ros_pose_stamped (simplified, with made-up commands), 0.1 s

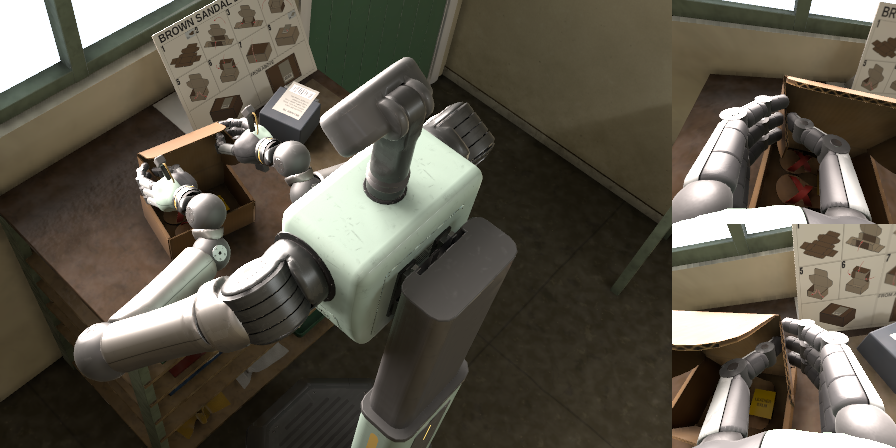R 564 -111 1027, 90 0 -43, -3 -100 -5, 0, tips 0 -8 145, 23 6 147, 0 8 146, -23 9 146. L 582 78 1030, 90 -12 -42, -10 -99 5, 0, tips 0 9 145, 23 -4 145, 0 -7 146, -23 -7 145. Base. Camera -338 644 2348, 35 -47 -81, -73 -68 8
right_pose: {position: {x: 0.5642, y: -0.1113, z: 1.0267}, orientation: {x: -0.846, y: 0.026, z: -0.532, w: 0.016}}
right_gripper: {position: 0.0000}
right_thumb: {thumb_x: 0.0000, thumb_y: -0.0079, thumb_z: 0.1447}
right_index: {index_x: 0.0230, index_y: 0.0063, index_z: 0.1467}
right_middle: {middle_x: 0.0000, middle_y: 0.0079, middle_z: 0.1462}
right_ring: {ring_x: -0.0230, ring_y: 0.0092, ring_z: 0.1462}
left_pose: {position: {x: 0.5822, y: 0.0779, z: 1.0299}, orientation: {x: 0.842, y: -0.029, z: 0.537, w: 0.050}}
left_gripper: {position: 0.0000}
left_thumb: {thumb_x: 0.0000, thumb_y: 0.0091, thumb_z: 0.1446}
left_index: {index_x: 0.0230, index_y: -0.0041, index_z: 0.1451}
left_middle: {middle_x: 0.0000, middle_y: -0.0069, middle_z: 0.1458}
left_ring: {ring_x: -0.0230, ring_y: -0.0070, ring_z: 0.1455}
base: {forward: 0.0000, left: 0.0000, turn_left: 0.000}

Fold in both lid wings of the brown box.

right_pose: {position: {x: 0.5612, y: -0.1092, z: 1.0276}, orientation: {x: -0.846, y: 0.019, z: -0.532, w: 0.008}}
right_thumb: {thumb_x: 0.0000, thumb_y: 0.0037, thumb_z: 0.1394}
right_index: {index_x: 0.0230, index_y: 0.0000, index_z: 0.1435}
right_middle: {middle_x: 0.0000, middle_y: 0.0004, middle_z: 0.1433}
right_ring: {ring_x: -0.0230, ring_y: -0.0026, ring_z: 0.1414}
left_pose: {position: {x: 0.5801, y: 0.0788, z: 1.0302}, orientation: {x: 0.843, y: -0.045, z: 0.533, w: 0.054}}
left_thumb: {thumb_x: 0.0000, thumb_y: -0.0033, thumb_z: 0.1382}
left_index: {index_x: 0.0230, index_y: -0.0022, index_z: 0.1446}
left_middle: {middle_x: 0.0000, middle_y: 0.0007, middle_z: 0.1427}
left_ring: {ring_x: -0.0230, ring_y: 0.0030, ring_z: 0.1411}
